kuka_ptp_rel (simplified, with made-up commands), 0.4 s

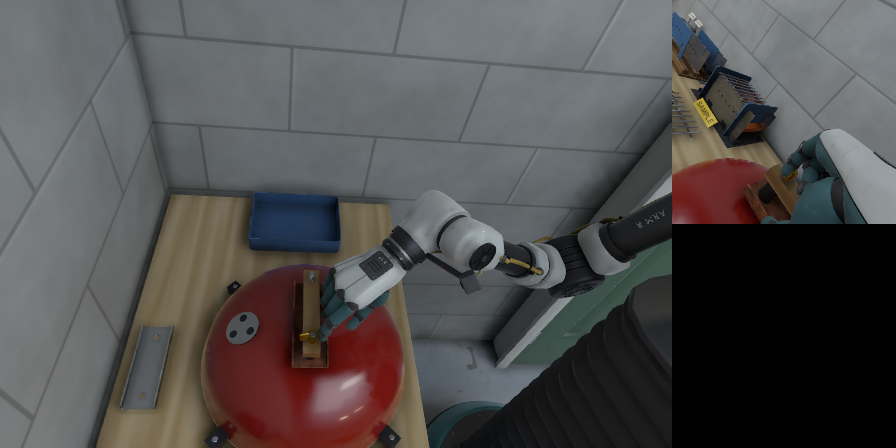R joints 13 12 112 29 -66 -15, 547 -217 206, 36 14 -92, 86 34 38, 29, tips 15 18 124, 15 80 126, 6 44 74, -10 40 66, -21 40 59. Torso joints 433. Base. Camera 698 81 808, -24 -62 -74, -96 24 11

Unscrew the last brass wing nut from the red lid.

PTP_REL {A1 4.74, A2 0.26, A3 -6.59, A4 1.45, A5 1.16, A6 -2.12}
GRIP(25.6)
SET_index({index_x 1.1, index_y -2.3, index_z 0.3})
